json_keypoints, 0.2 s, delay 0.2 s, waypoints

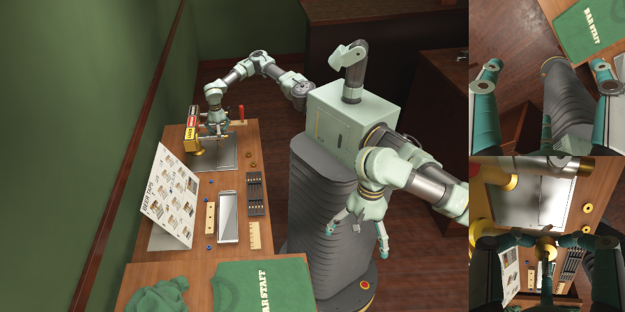R 289 -563 203, 0 0 -100, -59 81 0, 40, tips 0 -28 132, 24 14 132, -24 14 133. L 334 358 450, 0 0 -100, 84 -54 0, 142, tips 0 82 147, 71 -41 147, -71 -41 147. Base. Camera 849 687 1204, -35 -68 -65, -86 51 -8
{"right": {"points": [288.8, -562.2, 322.8, 306.5, -586.7, 202.9, 271.1, -538.5, 202.7], "thumb": [0.0, -28.1, 132.5], "index": [24.0, 13.5, 132.4], "middle": [-24.2, 14.0, 132.5]}, "left": {"points": [334.1, 357.8, 570.5, 401.9, 313.9, 450.3, 265.7, 401.6, 450.6], "thumb": [0.0, 82.0, 146.6], "index": [71.1, -41.0, 146.5], "middle": [-71.1, -41.0, 146.5]}, "base": [0.0, 0.0, 0.000]}

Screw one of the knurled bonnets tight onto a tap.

{"right": {"points": [289.4, -562.6, 322.9, 319.2, -559.7, 202.8, 259.4, -565.3, 202.9], "thumb": [0.0, -27.3, 131.5], "index": [24.1, 13.6, 132.3], "middle": [-24.5, 13.7, 132.3]}, "left": {"points": [334.4, 357.9, 570.3, 401.9, 313.6, 450.1, 266.3, 402.4, 450.5]}, "base": [-0.1, -0.2, 0.000]}
